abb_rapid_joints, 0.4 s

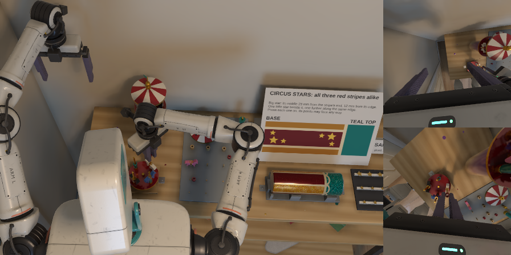R joints 96 19 -92 98 -85 89 -146, 424 -32 146, 0 0 -100, 72 -70 0, 13. L joints 133 14 -132 44 -42 103 -160, 559 215 398, 0 0 -100, 0 -100 0, 128. Torso joints 333. Base. Camera -253 -147 1483, 51 -1 -86, 2 -100 3
T_ROB_R: MoveAbsJ [95.8,18.9,-92.0,98.4,-84.8,89.1,-146.5], vmax, fine, tool0;
T_ROB_R: g_MoveTo 12.8;
T_ROB_L: MoveAbsJ [132.9,13.6,-132.0,43.6,-42.0,102.8,-160.3], vmax, fine, tool0;
T_ROB_L: g_MoveTo 128.0;
Set_torso [332.9];
Set_base [0.0,0.0,0.0];

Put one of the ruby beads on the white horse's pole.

T_ROB_R: MoveAbsJ [93.6,18.9,-93.6,98.6,-87.2,87.1,-146.3], vmax, fine, tool0;
T_ROB_R: g_MoveTo 0.1;
T_ROB_L: MoveAbsJ [132.9,13.6,-132.0,43.5,-42.0,102.9,-160.4], vmax, fine, tool0;
Set_base [-0.2,0.1,0.0];
